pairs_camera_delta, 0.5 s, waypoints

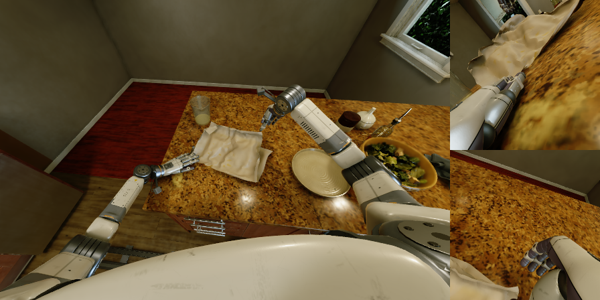R 180 -120 713, -30 63 72, 33 -63 70, 49, tips 15 15 125, 21 79 125, 4 79 125, -12 79 121, -28 82 109. L -214 120 823, 34 37 86, -74 67 1, 30, tips 56 -104 74, 27 -144 97, 4 -154 102, -17 -145 98, -40 -123 85. Base. Head -9 53. Camera 1598, 0 -60 -80

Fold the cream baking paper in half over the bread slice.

R: position x=+0 y=+0 z=+1 grip=+1 thumb thumb_x=+0 thumb_y=+0 thumb_z=+0 index index_x=+0 index_y=+0 index_z=+0 middle middle_x=+0 middle_y=+0 middle_z=+0 ring ring_x=+0 ring_y=+0 ring_z=+0 little little_x=+0 little_y=+0 little_z=+0 | L: position x=+0 y=+3 z=+2 rotation rx=-0.8 ry=-0.6 rz=+0.5 grip=-3 thumb thumb_x=+0 thumb_y=+0 thumb_z=+0 index index_x=+0 index_y=+0 index_z=+0 middle middle_x=+0 middle_y=+5 middle_z=+6 ring ring_x=+0 ring_y=+2 ring_z=+1 little little_x=+0 little_y=+0 little_z=+0 | base forward=+0 left=+0 turn_left=+0.0 | head pan=-0.1 tilt=+0.0
